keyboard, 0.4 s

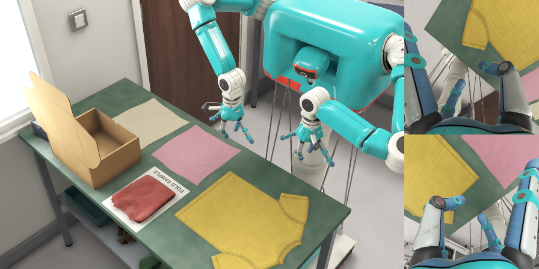R 72 1026 1229, 0 100 0, 69 0 72, 33, tips 0 -24 123, 92 0 112, 0 23 123, -92 0 112. L 312 1025 1109, -1 100 0, -69 -1 -72, 34, tips 0 24 123, 96 0 108, 0 -24 123, -96 0 109. Base. Camera 1257, -2 64 76, 100 3 0

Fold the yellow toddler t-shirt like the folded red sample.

R> f24 x1 L> f24
